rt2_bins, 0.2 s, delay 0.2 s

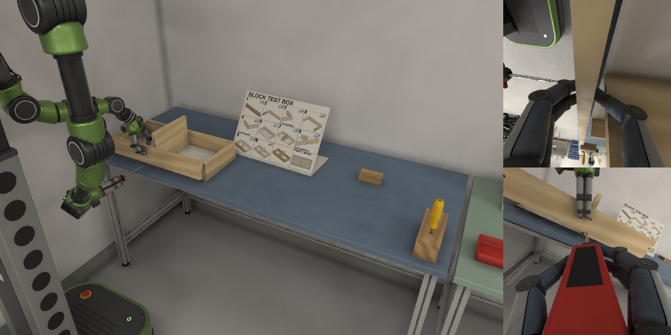R 324 -5 47, 100 -2 -4, 0 -87 50, 35, tips 0 -26 144, 12 25 146, -12 26 146. L 533 24 87, -8 -39 -92, 100 -1 -8, 8, tips 0 12 144, 12 -12 146, -12 -12 146. Base. Camera -575 -1167 905, 74 44 -50, 50 -86 -1

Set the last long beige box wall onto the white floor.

0 131 128 128 128 128 128 215 128 128 128 128 128 128 128 128 128 131 128 121 128 128 128 255 128 128 128 128 128 128 128 128 128 128 128 128
